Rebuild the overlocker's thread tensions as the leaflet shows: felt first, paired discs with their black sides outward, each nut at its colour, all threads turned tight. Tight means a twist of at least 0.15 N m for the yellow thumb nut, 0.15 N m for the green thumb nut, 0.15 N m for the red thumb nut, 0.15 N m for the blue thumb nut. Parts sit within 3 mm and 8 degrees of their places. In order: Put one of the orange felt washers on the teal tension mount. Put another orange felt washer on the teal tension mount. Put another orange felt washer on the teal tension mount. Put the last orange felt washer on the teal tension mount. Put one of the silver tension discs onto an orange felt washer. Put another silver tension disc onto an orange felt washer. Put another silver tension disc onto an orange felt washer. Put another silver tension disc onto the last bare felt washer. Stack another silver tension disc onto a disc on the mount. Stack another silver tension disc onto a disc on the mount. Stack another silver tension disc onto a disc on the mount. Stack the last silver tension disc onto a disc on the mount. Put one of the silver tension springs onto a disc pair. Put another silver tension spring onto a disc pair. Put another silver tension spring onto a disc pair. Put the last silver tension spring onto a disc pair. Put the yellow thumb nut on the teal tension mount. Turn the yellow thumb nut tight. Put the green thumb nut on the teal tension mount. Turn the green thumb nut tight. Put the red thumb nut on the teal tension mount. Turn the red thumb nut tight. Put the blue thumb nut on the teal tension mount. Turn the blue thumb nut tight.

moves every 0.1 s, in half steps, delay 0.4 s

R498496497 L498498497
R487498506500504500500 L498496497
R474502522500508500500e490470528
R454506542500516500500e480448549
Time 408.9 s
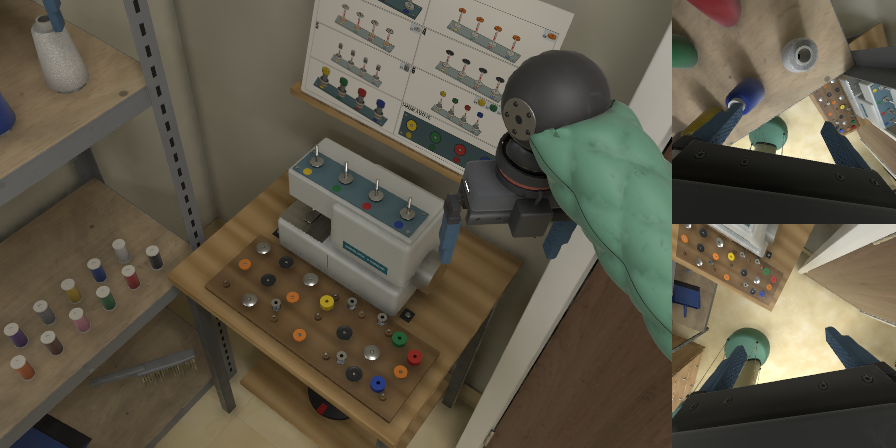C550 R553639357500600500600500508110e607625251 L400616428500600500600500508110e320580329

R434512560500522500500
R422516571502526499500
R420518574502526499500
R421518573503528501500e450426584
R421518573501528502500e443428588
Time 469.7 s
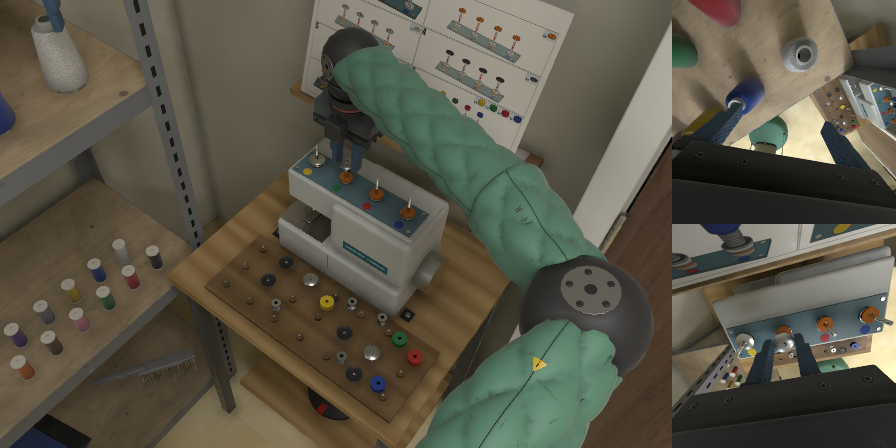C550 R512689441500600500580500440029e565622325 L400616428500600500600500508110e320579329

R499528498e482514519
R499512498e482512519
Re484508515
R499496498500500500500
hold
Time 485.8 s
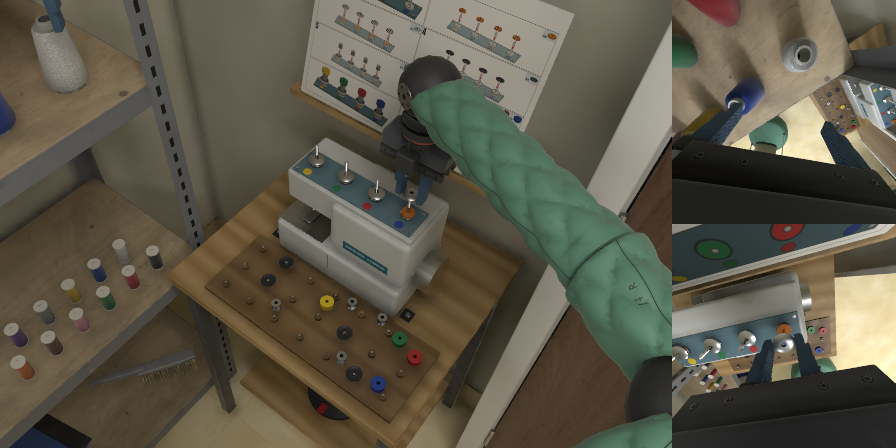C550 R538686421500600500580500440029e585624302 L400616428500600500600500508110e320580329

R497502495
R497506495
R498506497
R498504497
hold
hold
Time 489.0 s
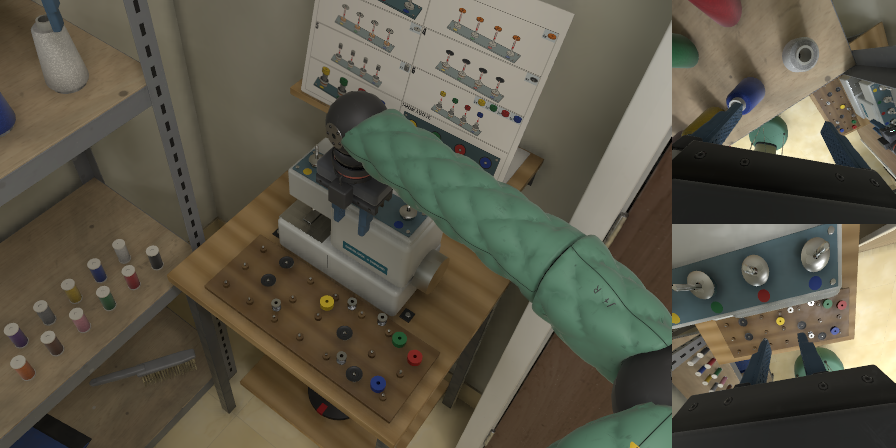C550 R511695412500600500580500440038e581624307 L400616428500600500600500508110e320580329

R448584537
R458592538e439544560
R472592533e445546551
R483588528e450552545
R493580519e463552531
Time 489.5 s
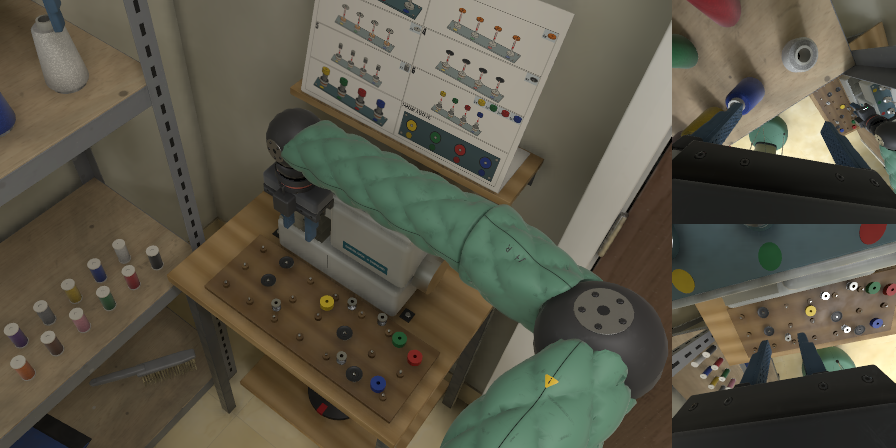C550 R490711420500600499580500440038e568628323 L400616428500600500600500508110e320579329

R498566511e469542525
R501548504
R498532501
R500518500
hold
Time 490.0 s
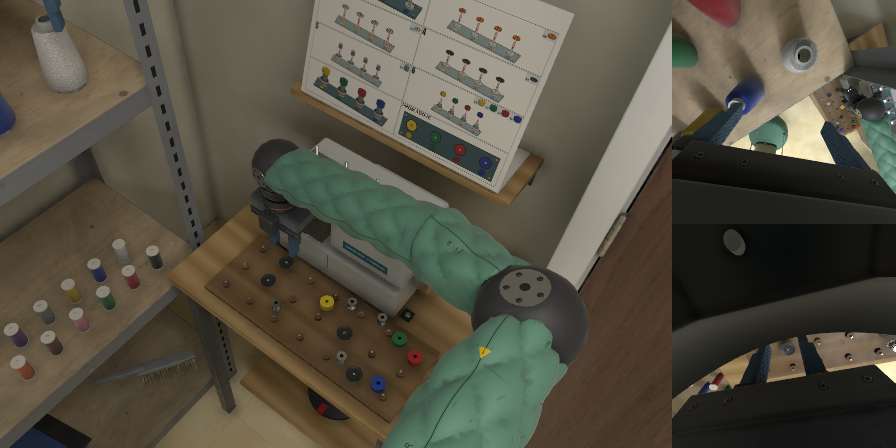C550 R483735429500600499580500440038e557638333 L400616428500600500600500508110e320579329

R499498498
hold
hold
hold
R501506497
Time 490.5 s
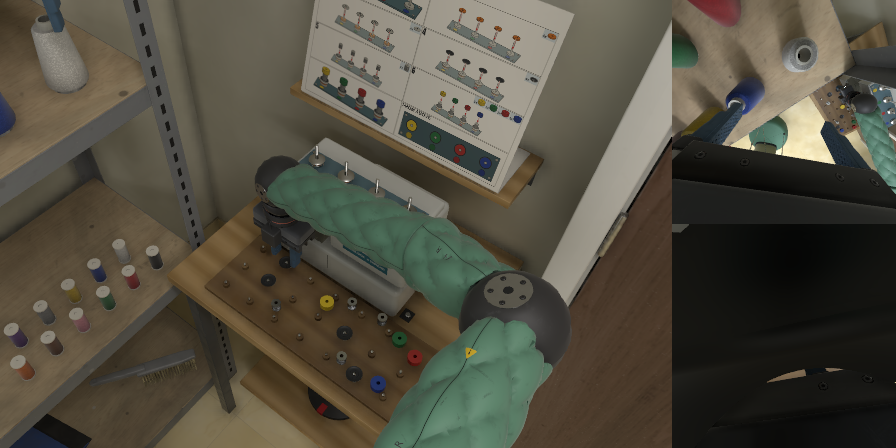C550 R484744430500600500580500440038e555642335 L400616428500600500600500508110e320579329

R501516497
R499522496
R498518497
R498510497
R499502498
hold
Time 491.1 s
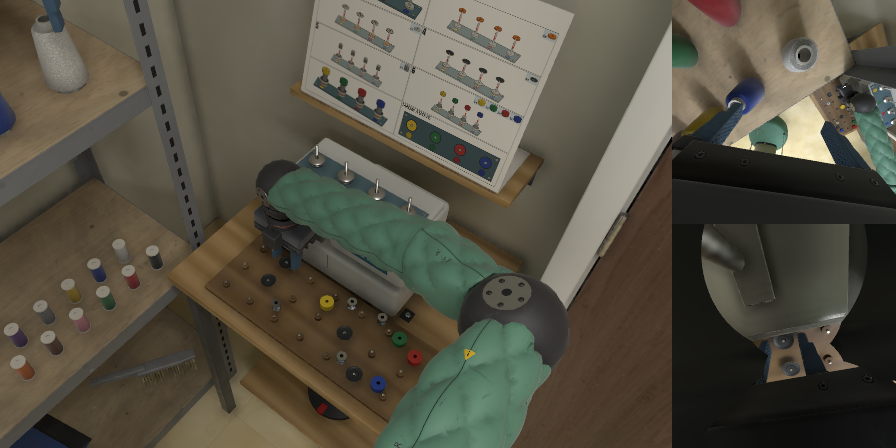C550 R484747430500600500580500440038e555643335 L400616428500600500600500508110e320579329

hold
R498496497502500499497
hold
R499496498
R499496498500500500497
hold
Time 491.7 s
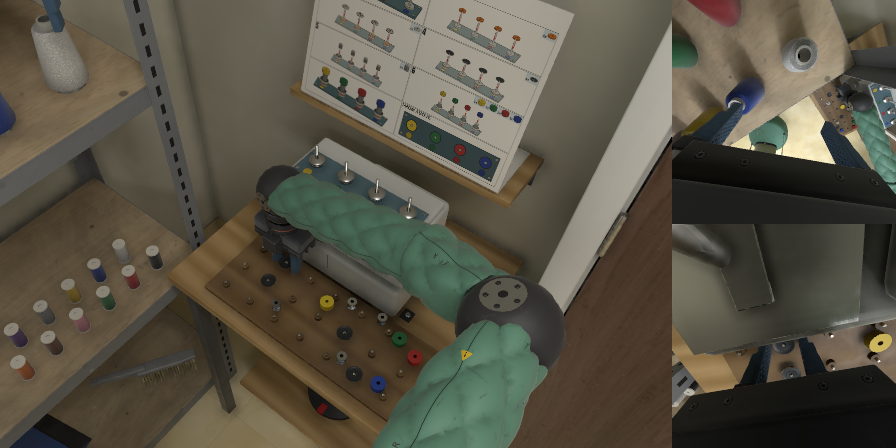C550 R484749430500600500580500440038e555645335 L400616428500600500600500508110e320579329

R499496498500500500497
hold
R499496498500500500497
hold
hold
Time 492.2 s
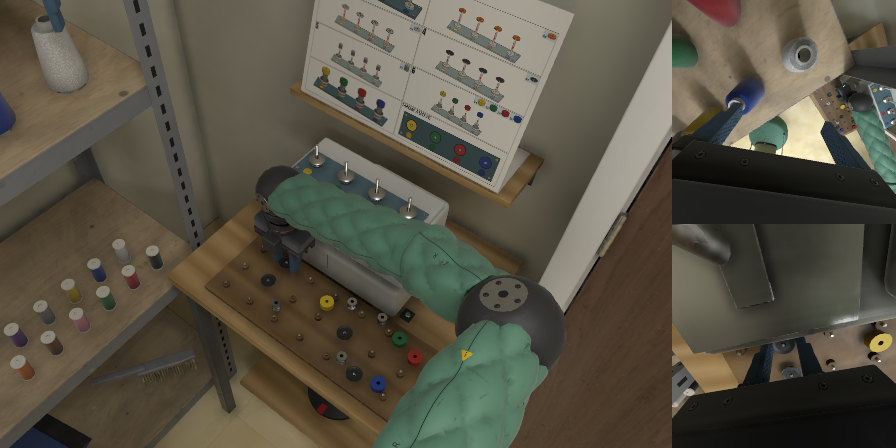C550 R484749430500600500580500440032e555645335 L400616428500600500600500508110e320579329

R498492497
R498474497
R499448498e492484506 Le520516516
R498416497e495468503
R495390496e501458497
R497380495e501462497
R497378499e496462501
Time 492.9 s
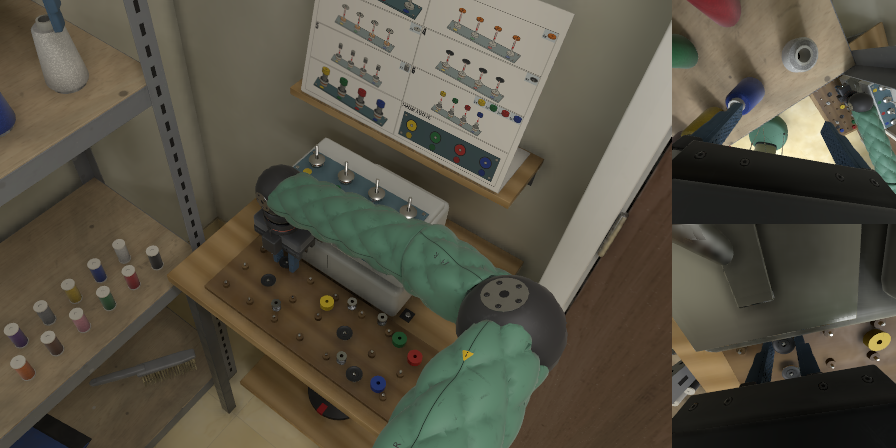C550 R484748430500600500580500440029e555644335 L400616428500600500600500508110e320579329

R501380502e492464503
R502376506e491460501
R507380510e488464503
R509378518e483464507
R518384527e476468514
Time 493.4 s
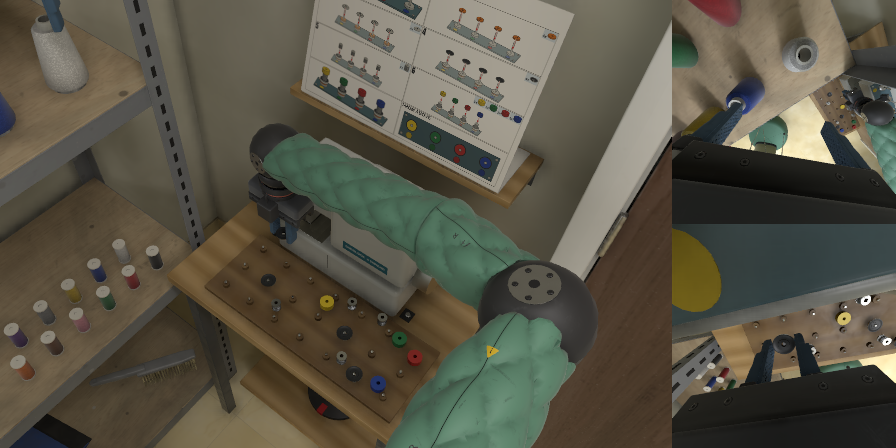C550 R483725429500600501580500440029e558632331 L400616427500600500600500508110e320580329

R528394539e471472517
R540426553
R547454565
R541494559
R535516549
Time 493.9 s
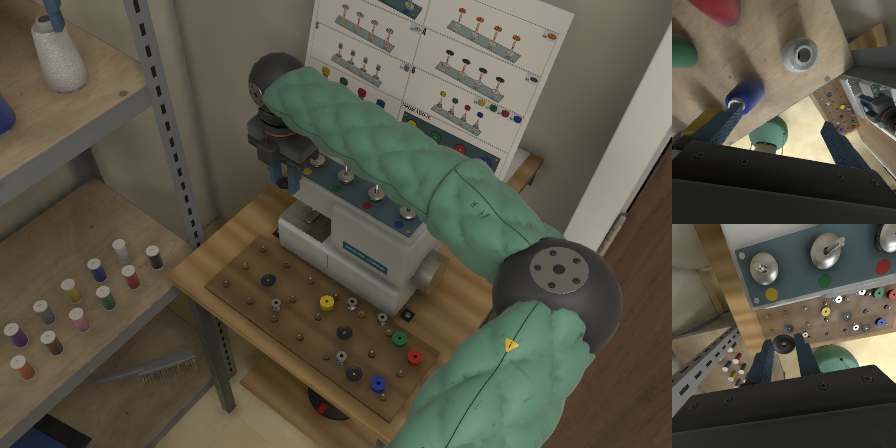C550 R486691434500600500580500440029e559620329 L400616428500600500600500508110e320579329

R524526530
R513516516
R505506504
hold
hold
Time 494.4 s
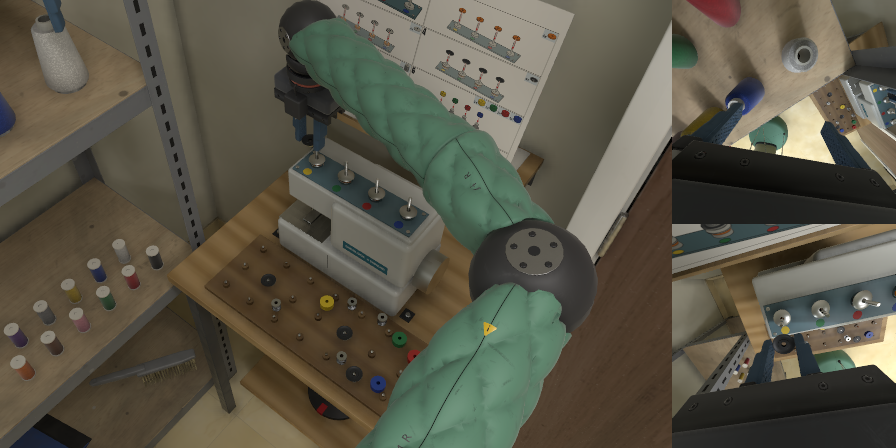C550 R496684448500600500580500440029e553620333 L400616428500600500600500508110e320580329

hold
R496500498500500500493
R496504498
R498506497500500500493
R498508497
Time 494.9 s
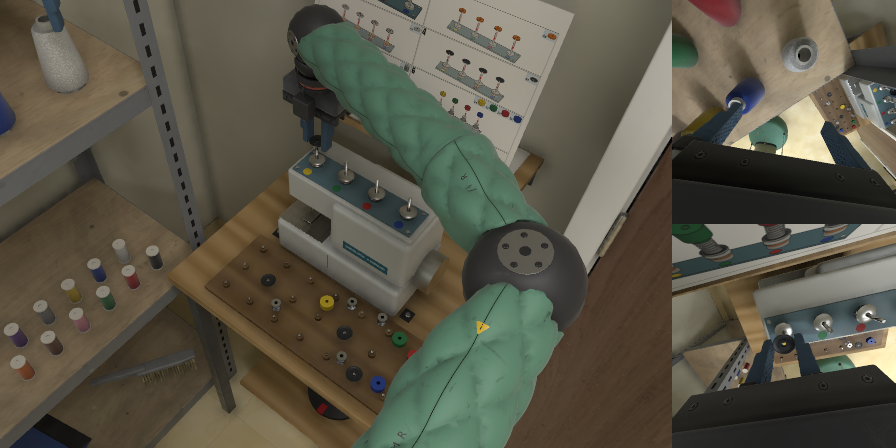C550 R499686451500600500580500440029e552621334 L400616427500600500600500508110e320579329

Re479508516
hold
hold
hold
R499514498
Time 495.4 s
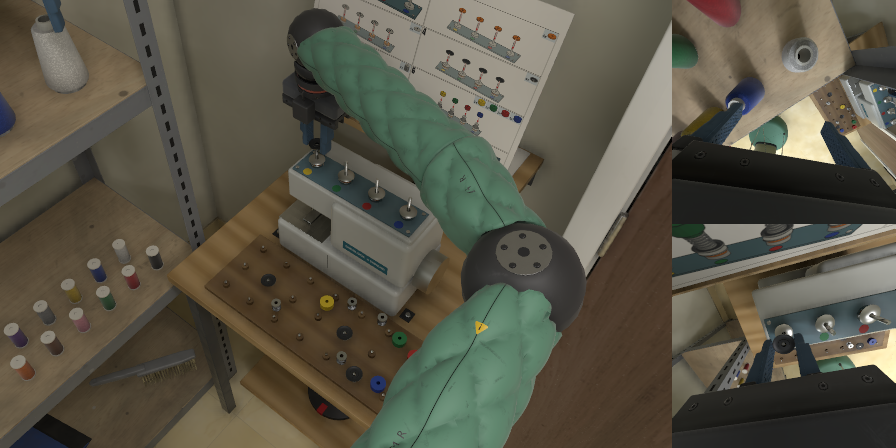C550 R498688451500600500580500440029e552622335 L400616428500600500600500508110e320579329

R499530498
R499532498
R498522497
R498510497
hold
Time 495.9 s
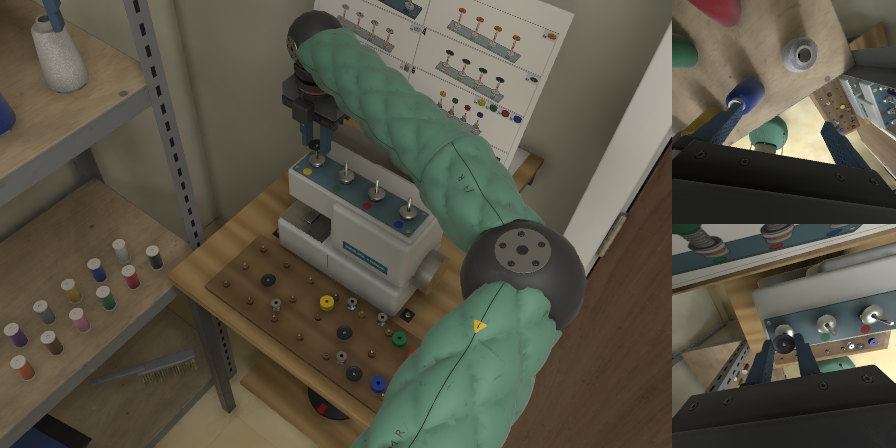C550 R498690451500600500580500440029e552622335 L400616428500600500600500508110e320579329

hold
R499496498500500500510
R499496498500500500509
hold
hold
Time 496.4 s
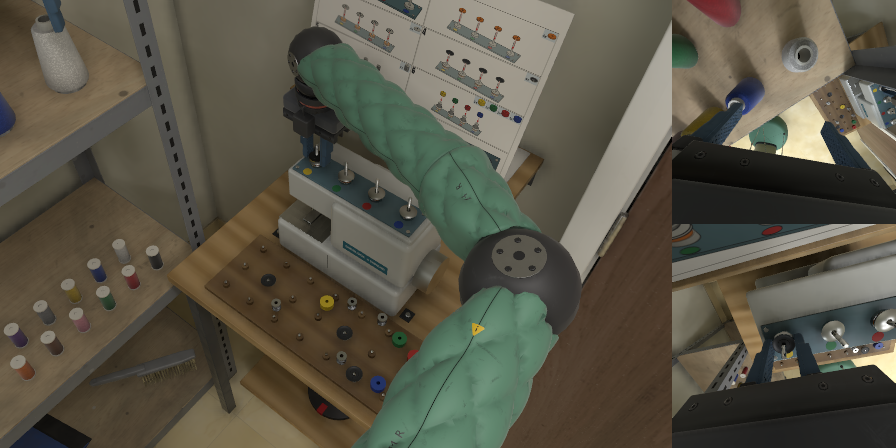C550 R498696451500600500580500440029e552625335 L400616428500600500600500508110e320579329

R497494495
R488488482
R475480466
R458476444e504490495
R445478424e511486488
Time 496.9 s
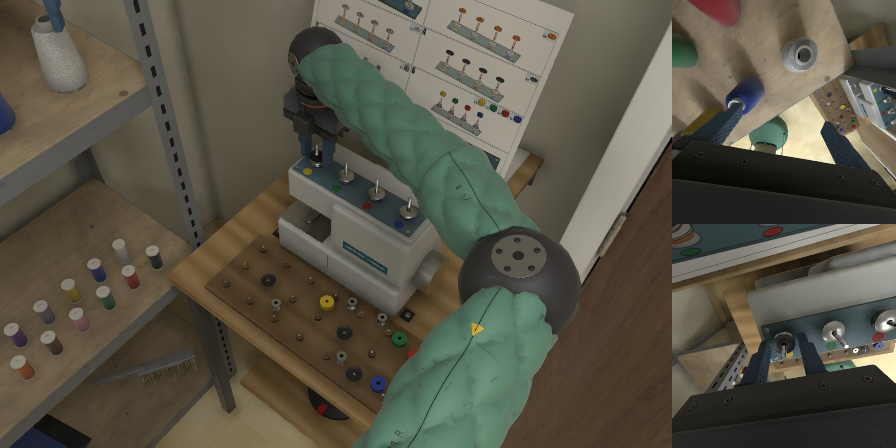C550 R498696451500600500580500440038e552625335 L400616428500600500600500508110e320579329

R439492415e511494491
R436512413
R444540422
R452564431
R462584446e493538514
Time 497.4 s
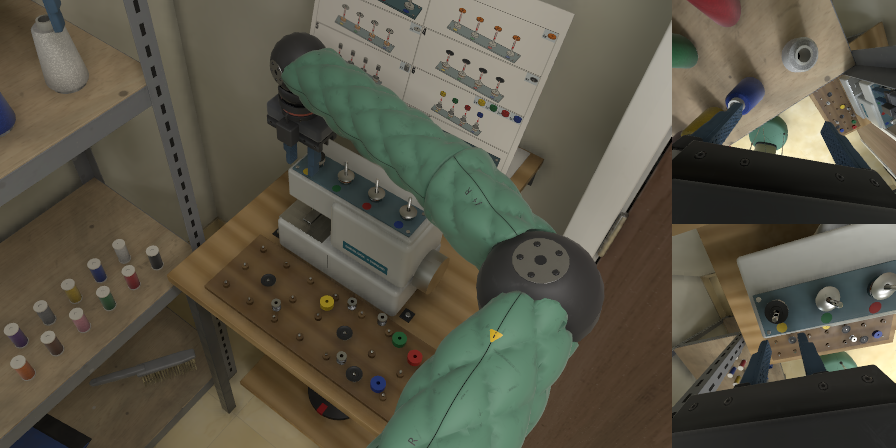C550 R491692441500600500580500440038e556621331 L400616428500600500600500508110e320580329

R472594461e488540518
R482600473e486546519
R491602482e483550521
R494600492
R498594497
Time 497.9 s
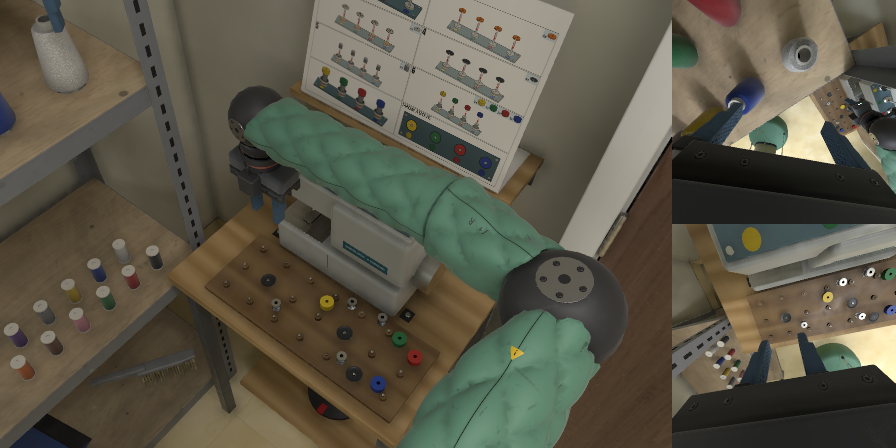C550 R478705422500600500580500440038e561625328 L400616428500600500600500508110e320580329

R499582498
R500566500e479538519
R499546498
R501532497
R499516498
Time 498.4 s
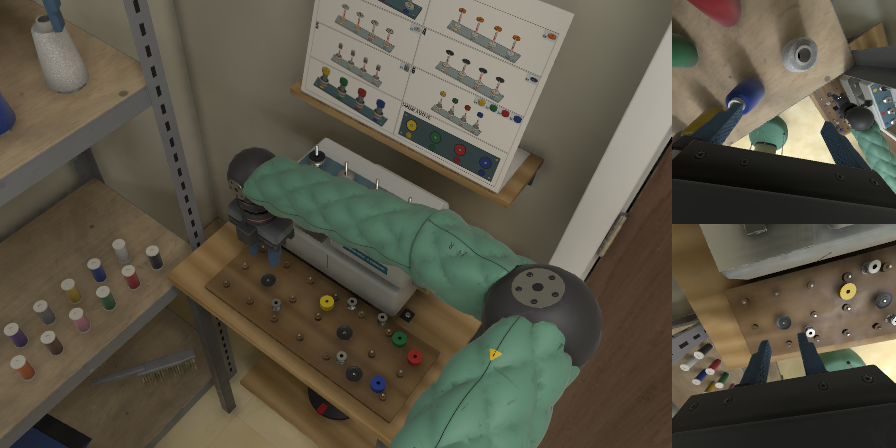C550 R475731418500600500580500440038e559635331 L400616428500600500600500508110e320580329

R500504500
R499498498
hold
hold
R499496498
